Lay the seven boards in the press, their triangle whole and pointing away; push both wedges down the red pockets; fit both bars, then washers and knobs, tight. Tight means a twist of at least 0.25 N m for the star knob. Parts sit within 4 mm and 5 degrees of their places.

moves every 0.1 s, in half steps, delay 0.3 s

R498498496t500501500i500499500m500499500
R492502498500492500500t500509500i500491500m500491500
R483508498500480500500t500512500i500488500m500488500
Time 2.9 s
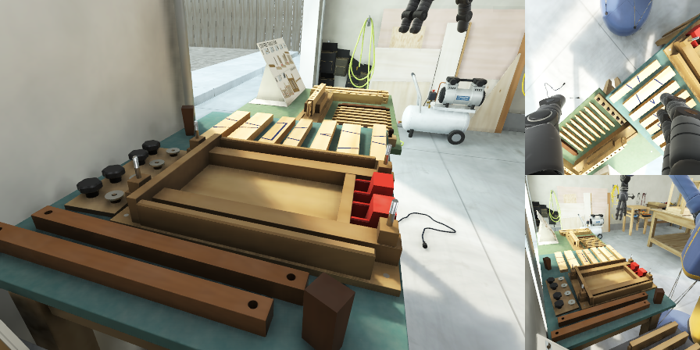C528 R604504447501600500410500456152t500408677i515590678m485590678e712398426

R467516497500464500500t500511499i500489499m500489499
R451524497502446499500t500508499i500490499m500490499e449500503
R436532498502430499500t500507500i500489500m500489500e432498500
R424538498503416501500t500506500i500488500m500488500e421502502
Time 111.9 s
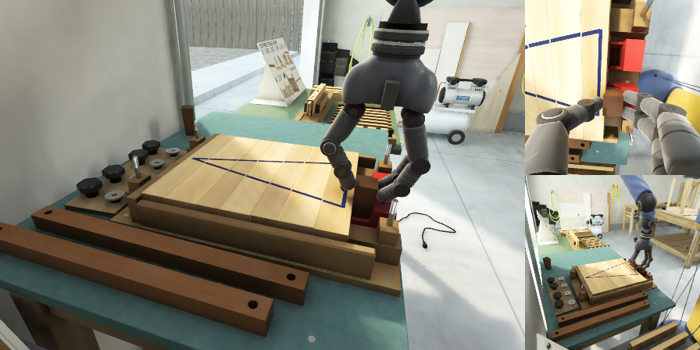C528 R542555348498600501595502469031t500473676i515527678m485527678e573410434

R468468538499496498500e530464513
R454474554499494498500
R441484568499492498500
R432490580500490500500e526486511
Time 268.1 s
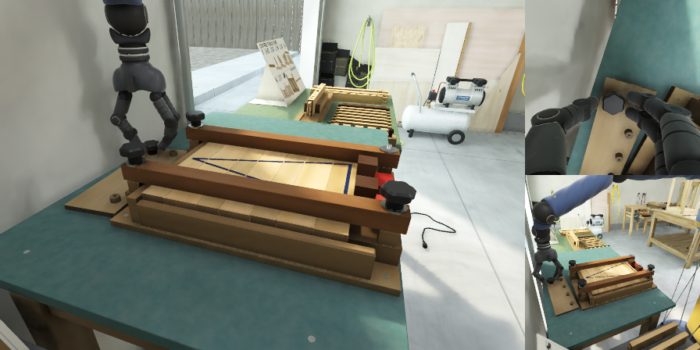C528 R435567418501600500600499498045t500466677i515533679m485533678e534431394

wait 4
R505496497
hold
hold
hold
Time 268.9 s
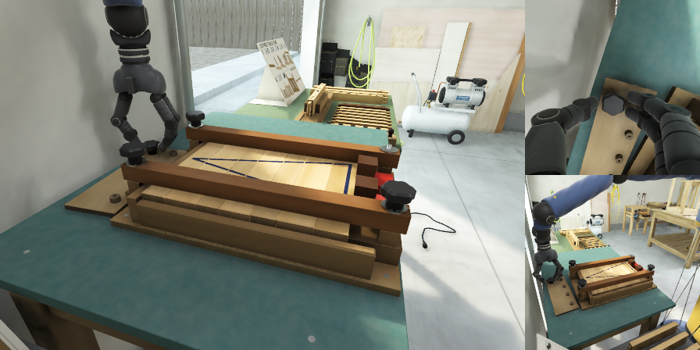C528 R435567418501600500600499498045t500466677i515533679m485533678e534432394

Rt500510500i500490500m500492500
Rt500512500i500487500m500488500
Rt500506499i500494499m500489500
Rt500502499i500498499m500499500
Rt500508497i500495498m500497498
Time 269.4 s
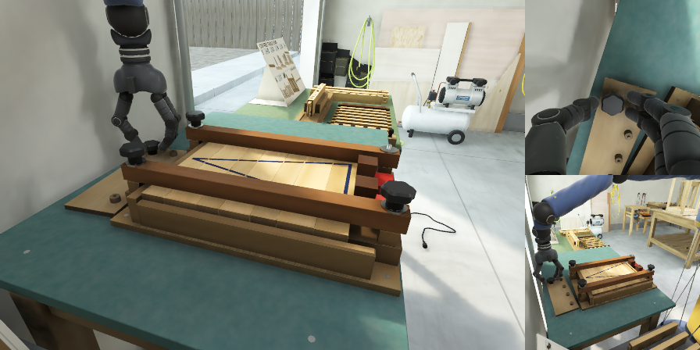C528 R435567418501600500600499498041t500468677i515531679m485532678e534432395

Rt500514495i500491497m500493497
Rt500517494i500488496m500489496
hold
R503494496m500488496
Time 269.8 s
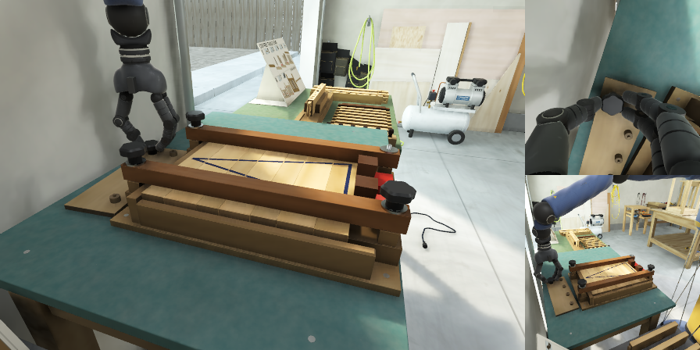C528 R435567418501600500600499498032t500472677i515526678m485527679e534432395

R503490496t500510497i500493498m500491497
R503482496e495516491
R503472496e500516496
R504458498e502506499
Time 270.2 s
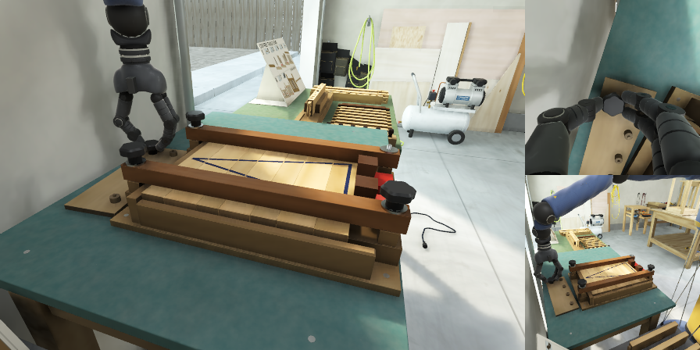C528 R435567418501600500600499498028t500475676i515524677m485527678e534432395

R504440498e504482503
R507422496500498500500e503462514
R511408494500496500500
R522412490499492498500t500511496m500489497
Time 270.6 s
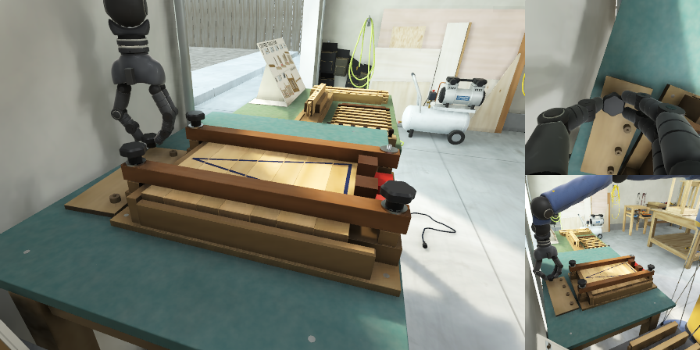C528 R435561418500600500600500498029t500475676i515524677m485528678e536430398

R537426485499484498500t500513496i500492498m500488497
R559446479499476498500t500514495i500491497m500487496
R579464473499468498500
R596480467499460498500
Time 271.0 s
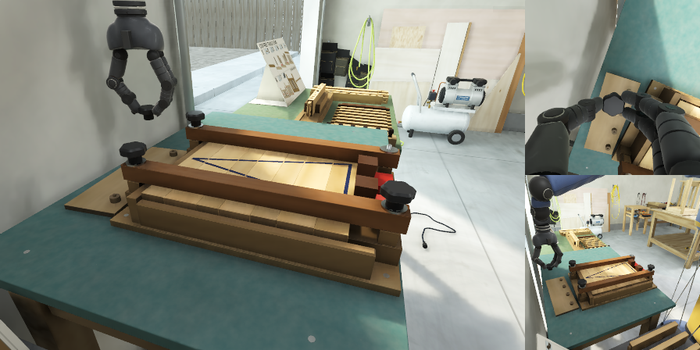C528 R437546417500600501600500500029t500474676i515524677m485527678e541417406

R609494462499454498500
R615500461497450499500e571470555
R617502460496450497500e566470546
R616502458498452496500
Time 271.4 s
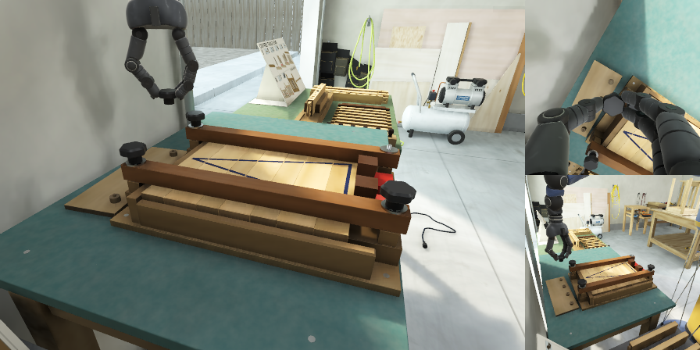C528 R454535412500600501597500525028t500475676i515524677m485527678e556404420

R616502458499450498500
R617502460499450498500
R618502461499452498500e559478529
R617504460498450496500e563492532
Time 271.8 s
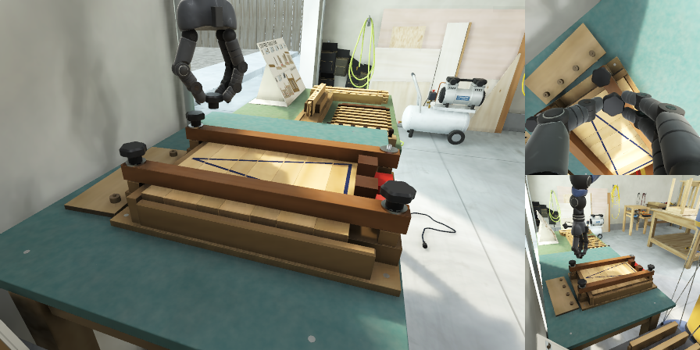C528 R479536404500600501581500559028t500475676i515524677m485527678e572396432

R614502459498450496500e575520541
R617502460499450498500e576532541
R617502460499452498500e581538540
R617500460499452498500e573530531
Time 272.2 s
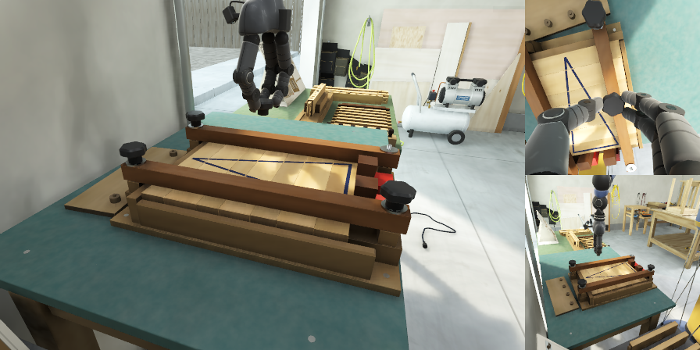C528 R505536396499600501553500585028t500475676i515524677m485527678e587391439

R615502461499452498500e564512522
R610502459499452498500
R600504462500456496500e562530523
R586508470501464497500e559546521
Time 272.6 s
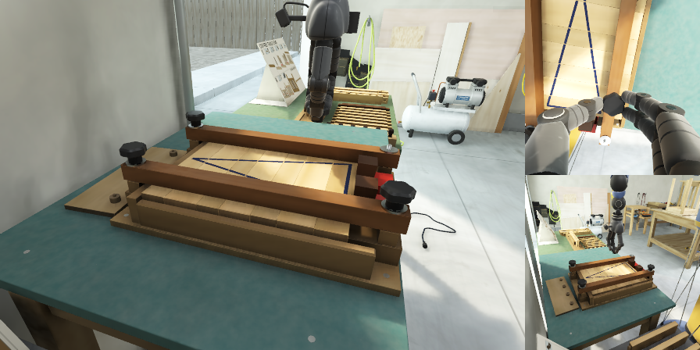C528 R531537388499600501517500598028t500475676i515524677m485527678e605397448

R567514477499472498500e550536516
R547514482499480498500
R527514487499488498500
R514512492t500512497i500493499m500489497
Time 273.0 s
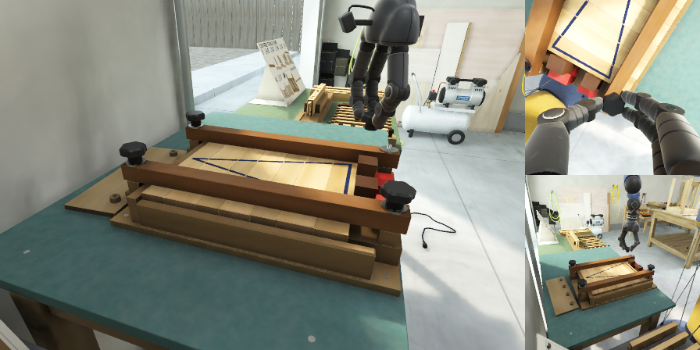C528 R552538381499600500487500599028t500475676i515524677m485527678e617402452

R506510494t500510497i500495499m500490497
R503506496
hold
hold
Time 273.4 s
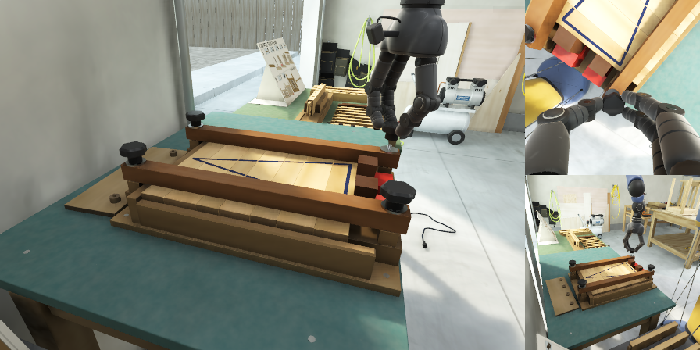C528 R561541378500600500474500596028t500475676i515524677m485527678e621406454

hold
hold
hold
hold
hold
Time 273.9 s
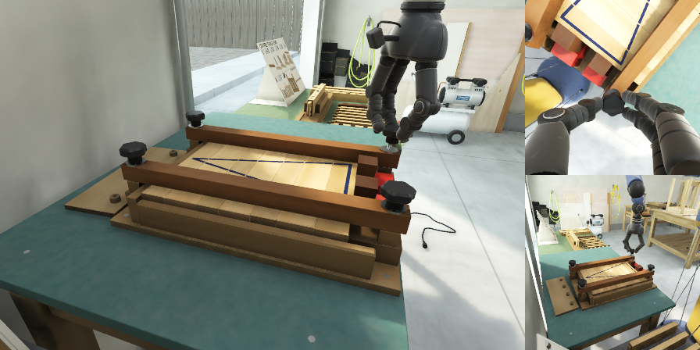C528 R561543378500600499474501596029t500474676i515524678m485527678e621407454

R499498498
hold
hold
R500496496
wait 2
R499500498502498499500
R498504496
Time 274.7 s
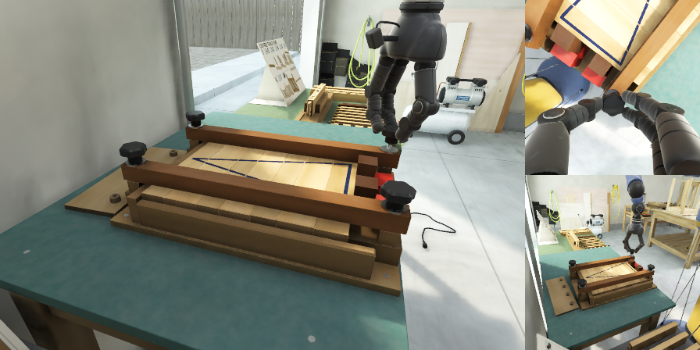C528 R561543378500600499474501596029t500474676i515524678m485527678e621407454

hold
R501500497
R501502497
R501504497
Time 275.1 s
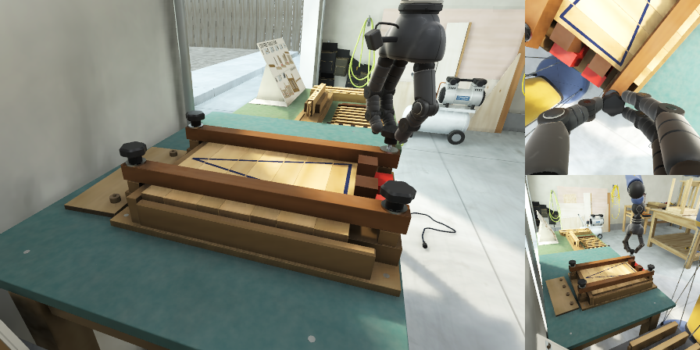C528 R561544378500600500473500596029t500474676i515524678m485527678e619407453

R501504497
R501504497500506500500i500494499
R501500497500538500500
R500500500500570500500t500513496i500493498m500489497e510510501
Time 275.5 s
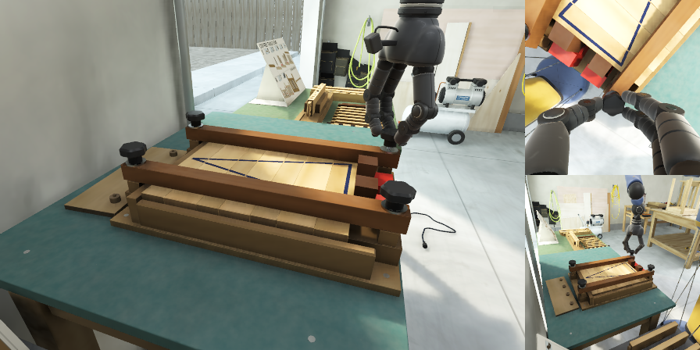C528 R561545378500600500473500596029t500474676i515524678m485527678e619408453

R500500500500584500500t500514495i500492497m500488496
R502500499500586500500t500515495i500492498m500487496e514508504
R502500499500586500500
R502500499500588500500
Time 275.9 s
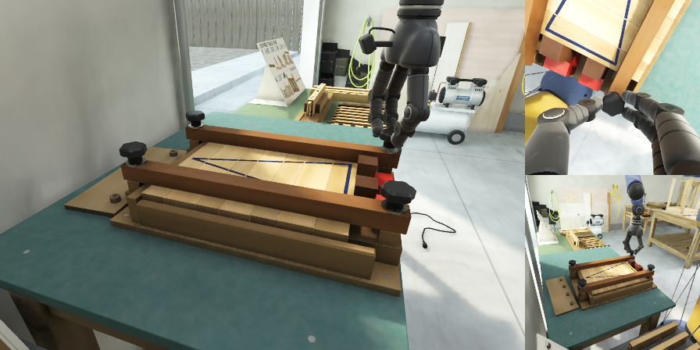C528 R560545378500600500492500600029t500474676i515524678m485527677e619409453

R502500499500586500500e510508501
R502500499500586500500
R502500499500586500500
R502500499500582500500e510510501
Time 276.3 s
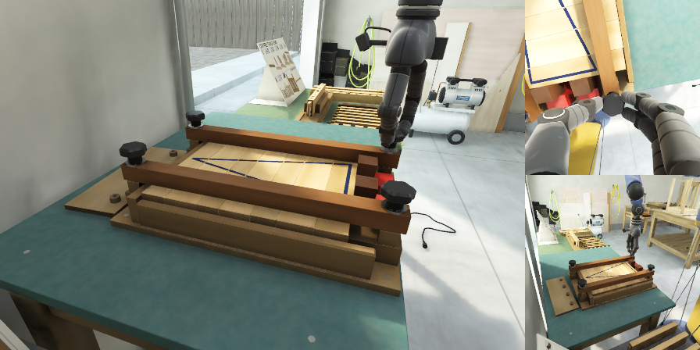C528 R560545378500600500562500579028t500474676i515523678m485527677e621411454

R501500497500550500500
hold
hold
hold
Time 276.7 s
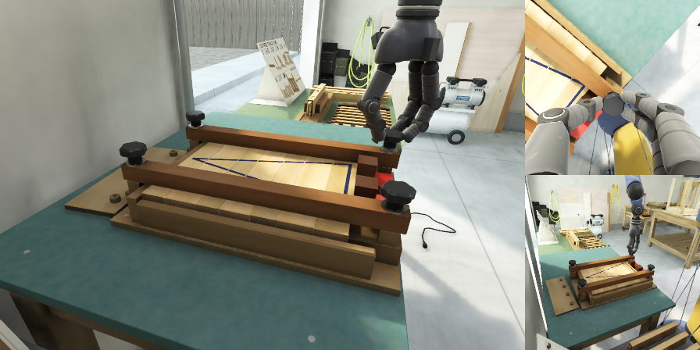C528 R560545379501600500595499532028t500474676i515523678m485527677e621412454

Rt500508498i500496499m500494498
R501498497t500499500i500499500m500499500
Rt500498500i500501500m500501500
Rt500498500i500503500m500503500
Rt500497500i500504500m500504500
Rt500493500i500509500m500507500
Ri500509500m500504500
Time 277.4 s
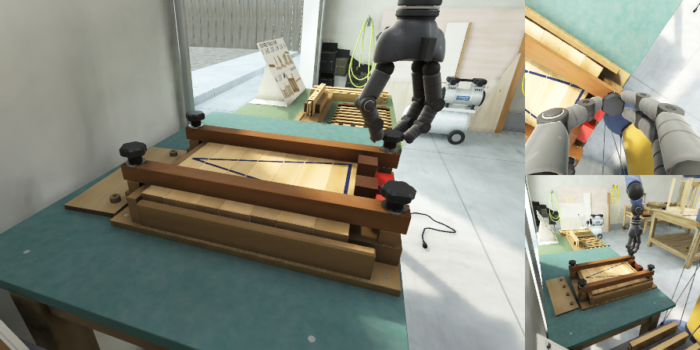C528 R561545379501600500598499518030t500473677i515524678m485527677e621412454

Ri500506500
Ri500502500
hold
hold
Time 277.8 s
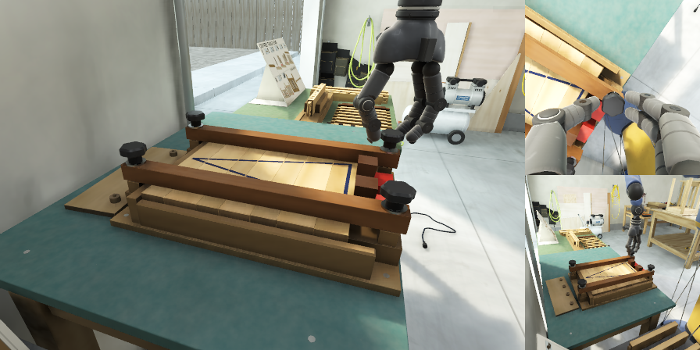C528 R561545379501600500598499519044t500466677i515532678m485534678e621412454

R503496496m500500501
R507498496
R512498498
R515498510
R514498531
R524498537t500501500
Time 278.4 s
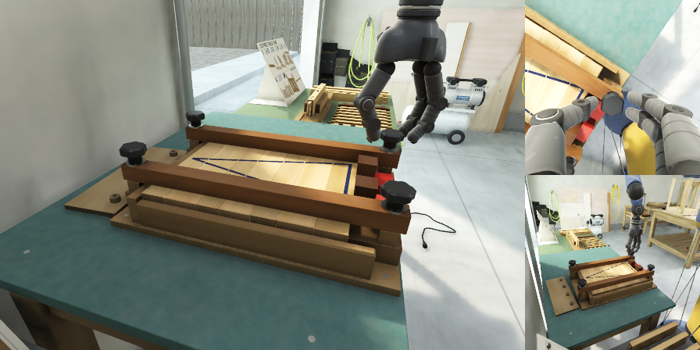C528 R561545379501600500598499519047t500465677i515534678m485534678e622412454

R541498530t500503499
R551498511t500505499e560502506
R554498487t500507499e543502504
R544498463500500500500t500507499e514506501
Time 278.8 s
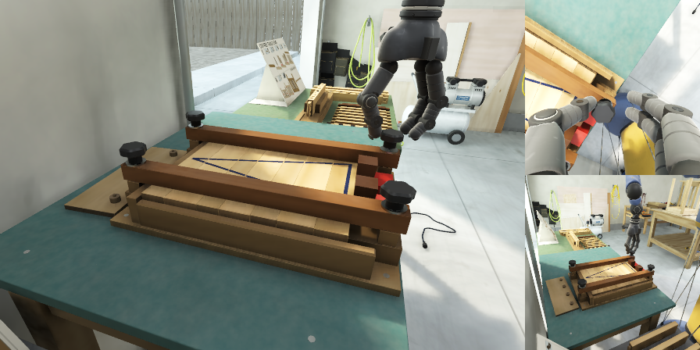C528 R565545384500600500598500519050t500461677i515534678m485534678e631412456

R526498443t500504499
R500498441t500499500
R476500447t500496501
R460500465t500494501
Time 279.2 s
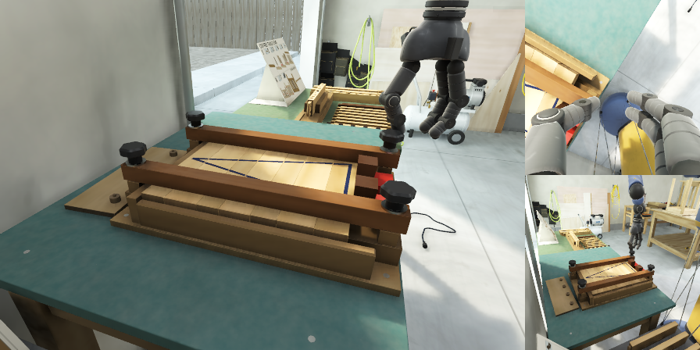C528 R575545384500600500599500517042t500469676i515534678m485534678e640413457

R449500485t500492502
R448500510t500490502
R456498533t500489502e499490498
R475500550t500493501
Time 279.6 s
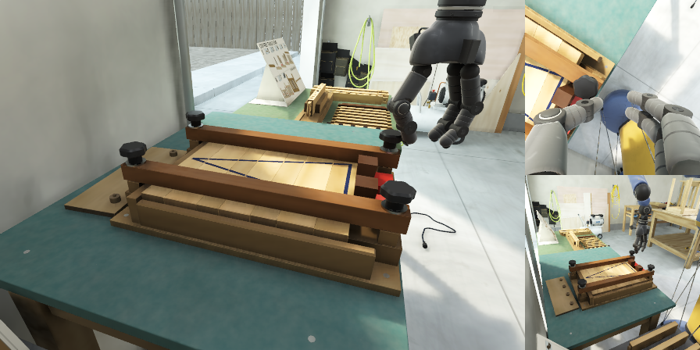C528 R573545374500600500598500518039t500473675i515534678m485534678e627414455

R501498552t500497501
R523496542t500501500
R539496526t500503500
R547498507t500505499
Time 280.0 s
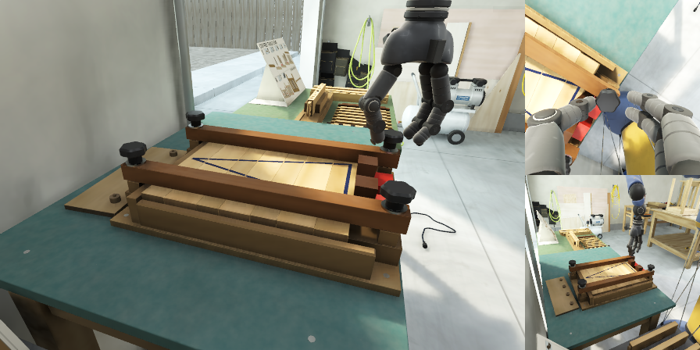C528 R563546379500600500598500518051t500460677i515534678m485534678e625413455

R550498487t500508499e536502503
R542498464t500509499
R527498440t500507499
R502500437
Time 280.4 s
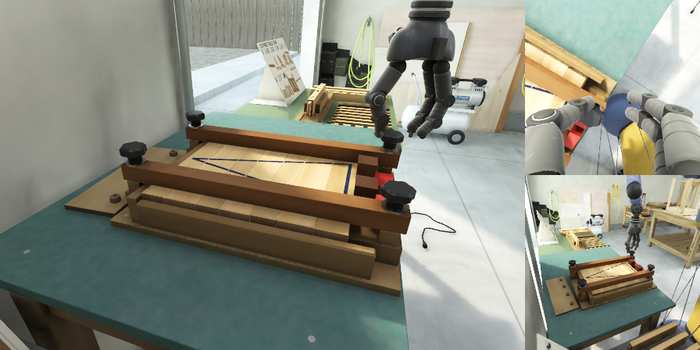C528 R570546387500600500598500517053t500458678i515534678m485534678e638413456

R476500447t500496501
R459500463t500495501
R449500485t500492502
R447500511t500490502e472492495
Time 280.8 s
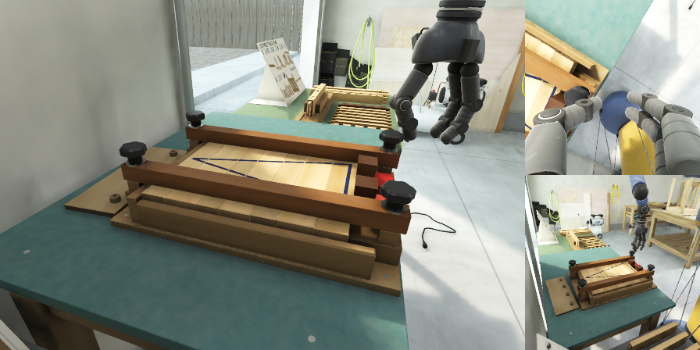C528 R576545378500600500599500517040t500471675i515534678m485534678e634414456

R456498533t500489502
R473498551t500492501
R499500553
R523498542t500501500
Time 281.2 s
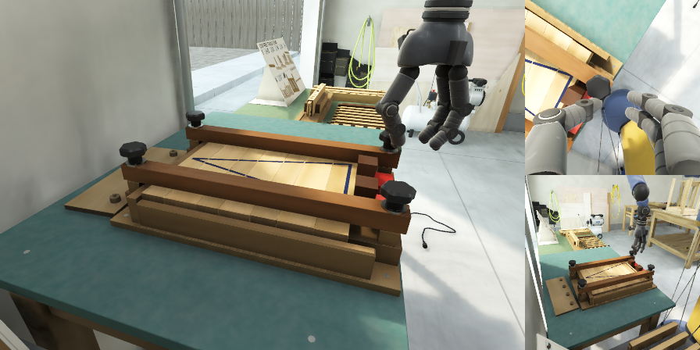C528 R568546373500600499598500519040t500471675i515534678m485534678e622413454

R539496526t500503500
R547496507t500505500e550500505
R549498485t500507499
R541498462t500508499
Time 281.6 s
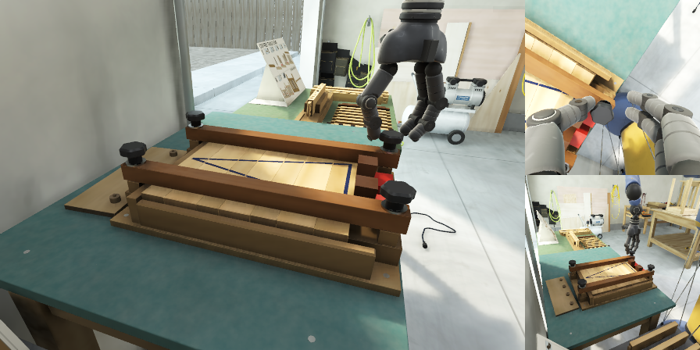C528 R564546384500600499598500518052t500460677i515534678m485534678e632413456

R528498442t500506499
R501498438
R475500445t500497501
R458500464t500494501e432502491
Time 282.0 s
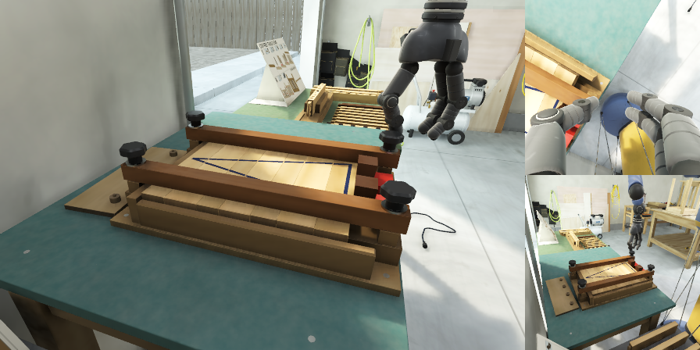C528 R574546386500600500599500516045t500466676i515534678m485534678e640413457

R447500486t500492501e445494491
R446500509t500490502
R456498533t500489502
R475498550t500493501
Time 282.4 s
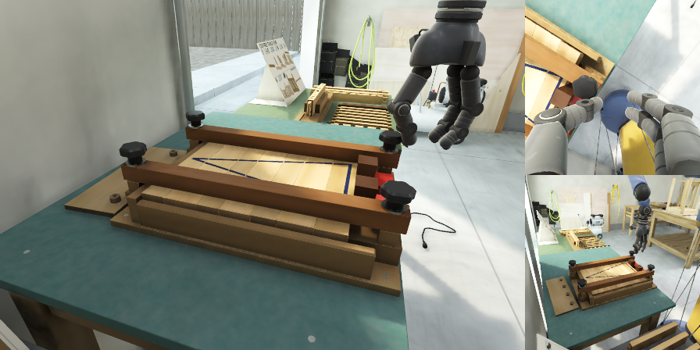C528 R572546374500600500598500518038t500473675i515534678m485534678e626414455

R498498551
R520498541t500501500
R539498526t500503500
R548496508t500504500e557502505
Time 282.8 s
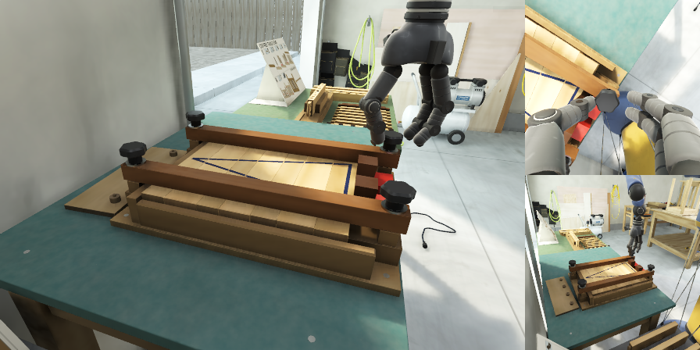C528 R563546379500600500598500518051t500460677i515534678m485534678e625413455

R550498487t500506499e536502503
R541498462t500508499e510508501
R527498440t500507499e481508499
R502498437
